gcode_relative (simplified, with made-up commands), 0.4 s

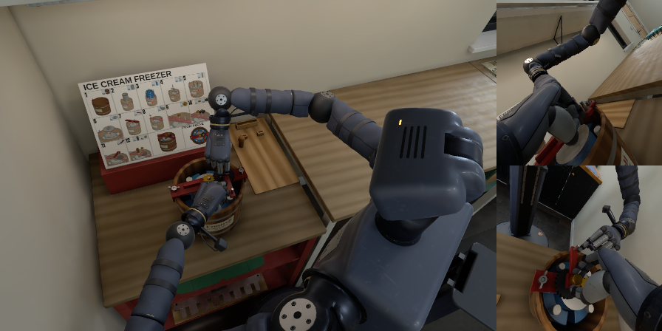R 529 -68 251, 0 0 -100, -65 76 0, 19, tips 15 28 124, 24 62 125, 6 63 125, -10 40 61, -21 40 54. L 461 -7 237, 14 -66 -74, -17 72 -67, 0, tips 21 -44 80, 17 -48 125, 6 -44 74, -10 -40 67, -22 -39 60. Base. Camera 101 396 1063, 36 -51 -78, -76 -64 6

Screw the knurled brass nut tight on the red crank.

T1 G91 G1 X-0.4 Y0.0 Z-0.3 A-0.4 B-0.3 C-20.5 S4.6
T1 M100 (ring) 0.1 0.9 -3.1
T1 M100 (little) -0.1 0.3 -1.0
